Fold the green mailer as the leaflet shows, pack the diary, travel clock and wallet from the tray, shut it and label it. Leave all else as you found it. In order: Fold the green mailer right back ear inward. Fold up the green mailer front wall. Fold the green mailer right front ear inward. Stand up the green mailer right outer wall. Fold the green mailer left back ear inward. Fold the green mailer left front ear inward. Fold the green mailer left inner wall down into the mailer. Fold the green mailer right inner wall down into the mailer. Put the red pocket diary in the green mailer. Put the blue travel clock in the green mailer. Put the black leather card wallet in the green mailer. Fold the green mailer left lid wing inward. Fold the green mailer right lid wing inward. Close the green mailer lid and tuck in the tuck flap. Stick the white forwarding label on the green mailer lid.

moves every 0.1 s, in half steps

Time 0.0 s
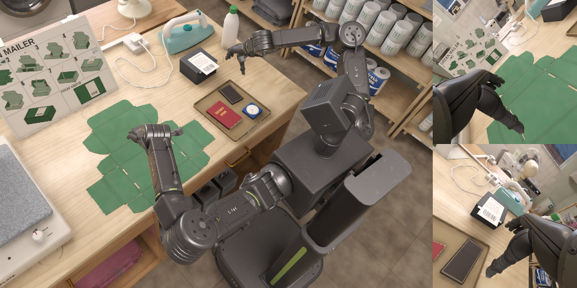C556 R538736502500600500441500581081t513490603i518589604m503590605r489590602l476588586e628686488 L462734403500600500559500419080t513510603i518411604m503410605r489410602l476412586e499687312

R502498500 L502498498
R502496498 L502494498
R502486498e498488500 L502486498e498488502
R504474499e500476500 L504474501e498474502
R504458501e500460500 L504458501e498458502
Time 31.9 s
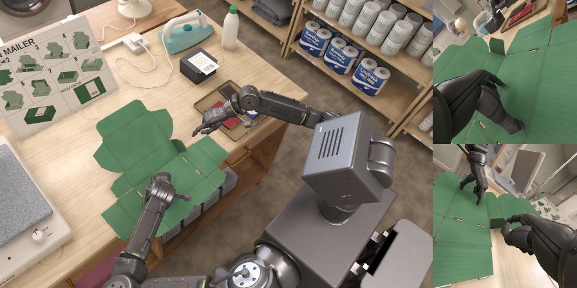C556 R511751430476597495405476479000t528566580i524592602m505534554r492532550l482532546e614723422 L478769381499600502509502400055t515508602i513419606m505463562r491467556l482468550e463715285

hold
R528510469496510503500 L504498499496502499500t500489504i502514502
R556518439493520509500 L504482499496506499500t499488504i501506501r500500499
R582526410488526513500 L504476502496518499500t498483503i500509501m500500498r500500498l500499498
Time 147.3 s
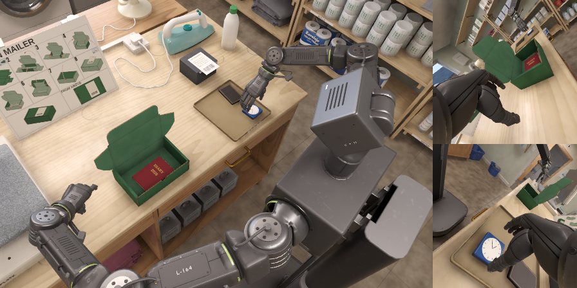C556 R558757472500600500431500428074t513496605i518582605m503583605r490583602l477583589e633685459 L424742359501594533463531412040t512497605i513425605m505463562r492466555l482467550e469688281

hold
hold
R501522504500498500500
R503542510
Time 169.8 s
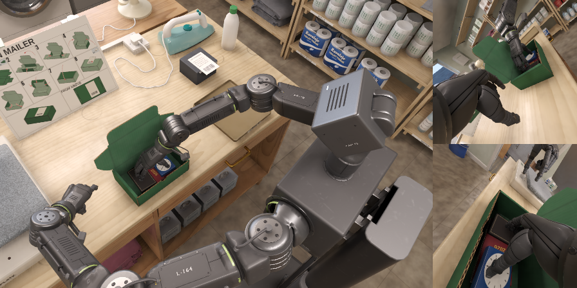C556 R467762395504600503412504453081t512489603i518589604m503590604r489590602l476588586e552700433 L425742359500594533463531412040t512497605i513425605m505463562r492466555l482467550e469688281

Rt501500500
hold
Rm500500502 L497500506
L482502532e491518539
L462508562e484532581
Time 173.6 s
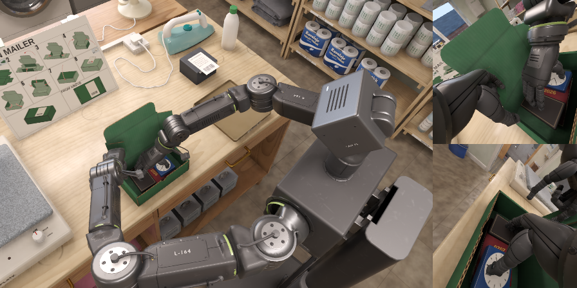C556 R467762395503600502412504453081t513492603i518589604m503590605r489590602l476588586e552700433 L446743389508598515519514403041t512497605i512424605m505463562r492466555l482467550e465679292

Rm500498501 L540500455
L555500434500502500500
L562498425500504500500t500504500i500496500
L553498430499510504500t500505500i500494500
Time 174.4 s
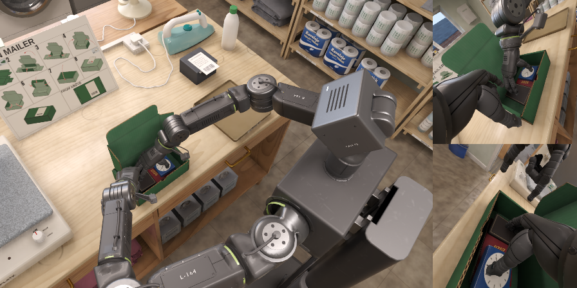C556 R467762395503600502412504453081t513492603i518589604m503590605r489590602l476588586e552700433 L457743371505599513507513401048t512502605i512419605m505463562r492466555l482467550e471679274

L500500472493542511500
L498498482495532509500
L499498490
hold
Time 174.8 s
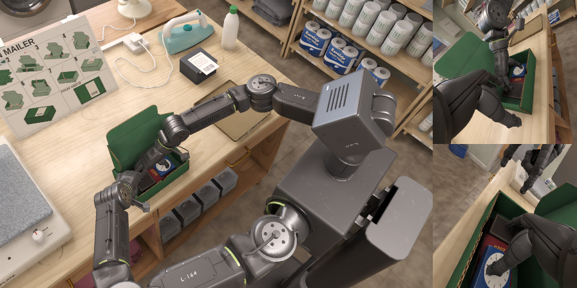C556 R467762395503600502412504453081t513492603i518589604m503590605r489590602l476588586e552700433 L457743367501600509487509401048t512502605i513419605m505463562r492466555l482467550e471679273

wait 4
Rm501497501 L500500502
L500502502
hold
Rm500497502
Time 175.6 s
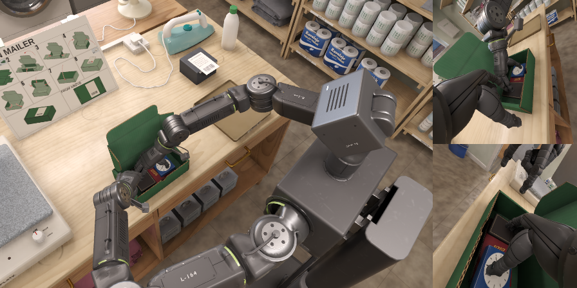C556 R467762395503600503412504453081t513492603i518589604m504590605r489590602l476588586e552700433 L457743367501600509487509401048t512502605i513419605m505463562r492466555l482467550e471679273

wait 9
Rt499503500
hold
hold
Rt499502501
hold
Rt500502501m500496501
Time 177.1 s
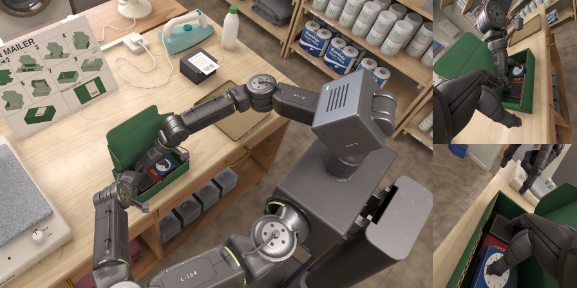C556 R467762395503600502412504453081t513492603i518589604m503590605r489590602l476588586e552700433 L457743367501600509487509401048t512502605i513419605m505463562r492466555l482467550e471679273

hold
hold
Rt500502500
Rt500501500
hold
Rt500502501m500497502
hold
hold
Rt500501500
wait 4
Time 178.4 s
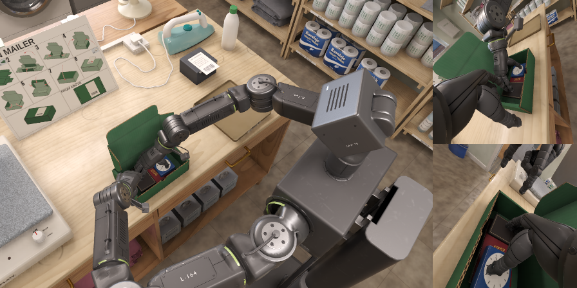C556 R467762395503600502412504453081t513492603i518589604m503590605r489590602l476588586e552700433 L457743367501600509487509401048t512502605i513419605m505463562r492466555l482467550e471679273

R506478499 L502500502500502500500t500506500i500495500
R510444499t500509503i500493502m500495501r500496500l500498501 L504500502500506500500t500509499i500492499
R520418505500500498500t500510502i500491501m500491500r500491500l500494503 L504500502500510500500
R536408517498502504500t500508501m500490499r500487500l500492504e530450550 L508500503500512500500
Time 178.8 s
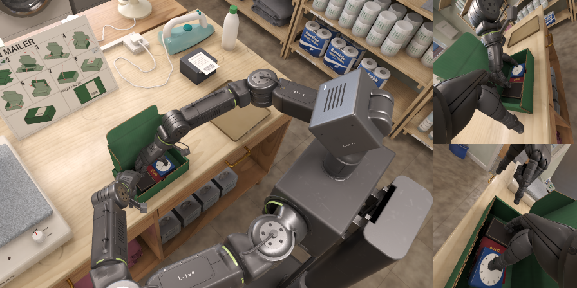C556 R468755395504600503412505453069t513500605i518581606m503583606r490584602l476584588e553697435 L457743368502600509483509402060t512510603i513412604m505463562r492466555l482467550e471679274

R562426538495502509500t500502499i500496500m500491499r500494500e563462573 L513500508500514500500
R585446557492502515500t500501499i500495500m500496499r500495500l500495502e590476586 L520502515498514500500
R601464574490504519500t500502500i500497500e619494592 L534504537498516502500
R608474583489504523500t500516500i500490500m500496500e638500588 L551508559498518502500
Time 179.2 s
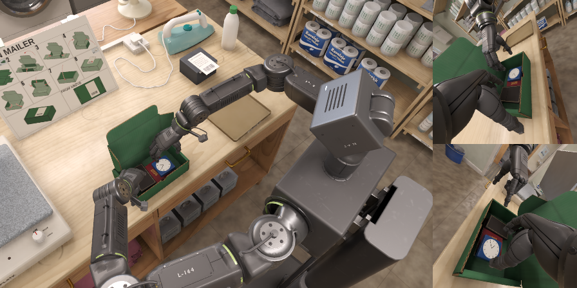C556 R480746404496600499411496454061t513503605i517576605m503577605r490577602l476578590e565692448 L460744371502600508476508403060t512511603i513411604m505463562r492466555l482467550e470679276

R610478589491508523500t500502500i500499500m500499500 L562514583498520502500
R607482594493512523500t500497499 L564522599498522502500
R600486600499518524500 L547538607498522502500e470514623
R593490605503522527500t500496500e649504535 L525556602498522502500
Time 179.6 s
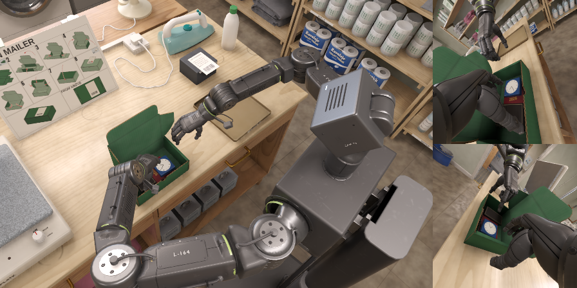C556 R496743419482598497410482461059t513504604i518575605m503576605r490577602l476578590e589692459 L468748386502600506464507407060t512511603i513411604m505463562r492466555l482467550e465680291

R589494608505526527500 L506574579498518502500
R581494603507526525500 L496584550500514500500
R561498572506520517500 L495578522
R535498539 L497562506
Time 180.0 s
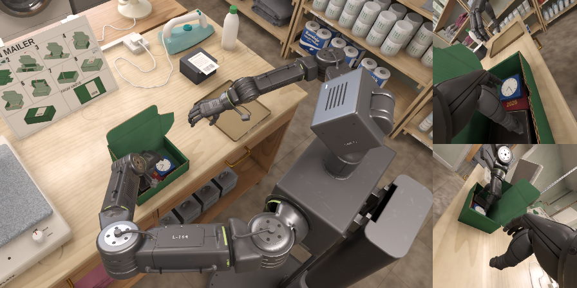C556 R507742434470595503408472472060t513503605i518576605m503576605r490576602l476578590e610693462 L468760395503600505457506410060t512511603i513411604m505463562r492466555l482467550e464687305

R515498512501504504500 L498538500
R504500502
hold
hold
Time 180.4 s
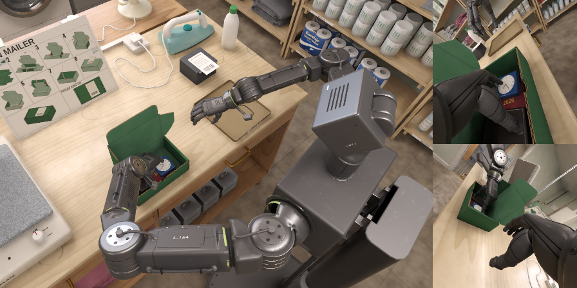C556 R508742435468595504408471473060t513503605i518576605m503576605r490576602l476578590e613693462 L468763395503600506457506410062t512512603i513411604m505463562r492466555l482467550e464690306

Lt500499501
hold
L501508496t500498501
hold
R496500498 Lt500497501
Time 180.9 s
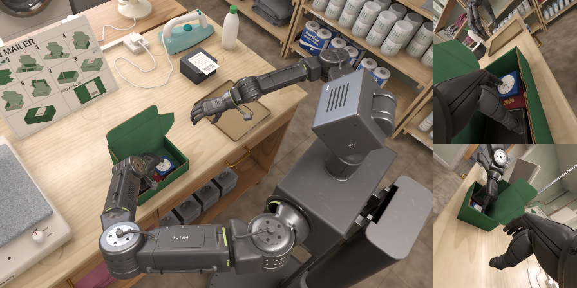C556 R508742435469595504408471473060t513503605i518576605m503576605r490576602l476578590e613693462 L468763395503600506457506410062t513512603i513411604m505463562r492466555l482467550e464690306

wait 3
R500500500
Li500501501
Lt501497501
Rt500499500i500501500m500499500
Rt500497500i499504500m500490499r500494500l500499501 Lt501496501i500502501
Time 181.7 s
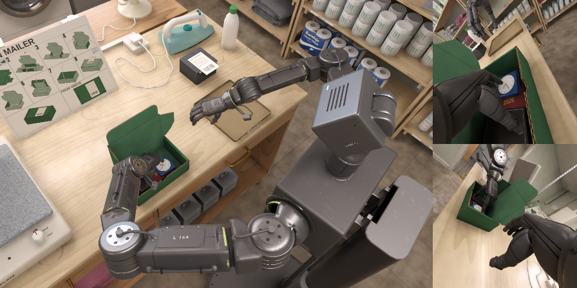C556 R508742435469595504408471473060t513503605i518576605m503576605r490576602l476578590e612694462 L468763395503600506457506410062t513511603i513410603m505463562r492466555l482467550e464690306

Rt500492500i497509500m500474486r500474492l502484503
Rt500489499i496511499m501464467r501459472l505463494
Rt500490498i496509498m502473462r502466458l507456472
Rl503473460 L502508498500500500500
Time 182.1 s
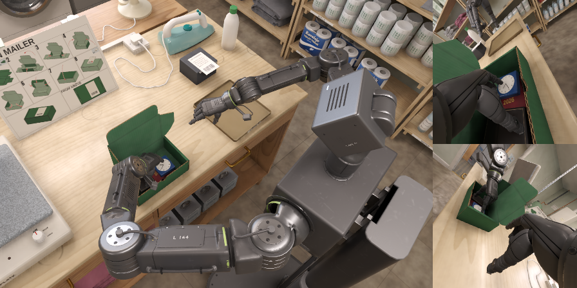C556 R508742435469595504408471473058t513493604i514588604m504539575r491536576l481541584e612694462 L468763395503600506457506410062t513511603i513410604m505463562r492466555l482467550e464690306

Rt500497499r500498482l501492467 Lt500495501
Rm500499496r500500493 Li499503501
Rl501500497
Rl501500498
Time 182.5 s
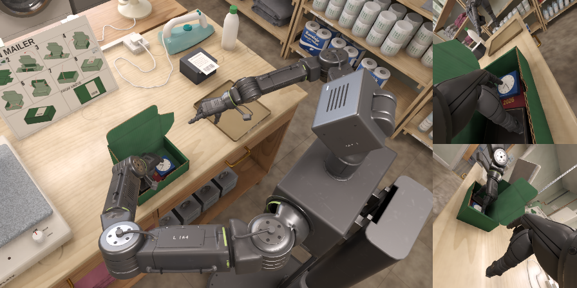C556 R508742435469595504408471473060t513490603i513589604m505537563r491534557l482532552e612694462 L468763395502600505457506410061t513510603i512411604m505463562r492466555l482467550e464690306

R494500503t500509501i500497501m500500499l500500498
R471504520t500510502i500491502 L500508498i500503501
R445508539t500509501i500489501
R421514552t500507500i500494500
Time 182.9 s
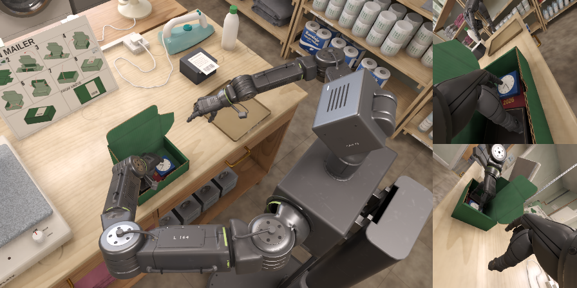C556 R503743438469595503408471473046t513500605i513579605m505537562r491533556l482532550e609693462 L468763395502600505457506410060t513510603i513411604m505463562r492466555l482467550e464690306

R410516553i500496500
R413518533t500506501i500494501r500500499
R422516508t501515500i501483500m500500498r500500498l501501498 Lt500496500
R434514479t500499500i500499500m501500500r501500500l501500500
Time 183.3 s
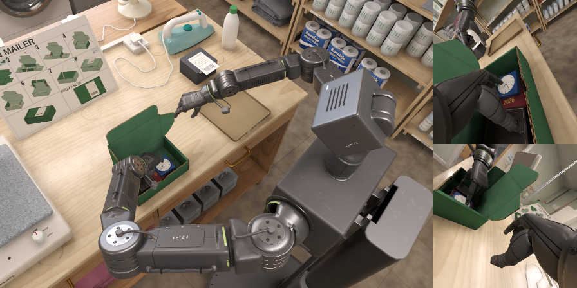C556 R489746443469595503408471473029t513510605i513568606m505537561r491533555l482533549e597693461 L468763395502600505457506410060t513510603i513410604m505463562r492466555l482467550e464689306

R449512457498504500500m500500501e444518483
R472508448492510497500m500500501r500500501l500500501 Li500504501
R495504447484518496500t500497500 Lt500496501
R515500449478526495500
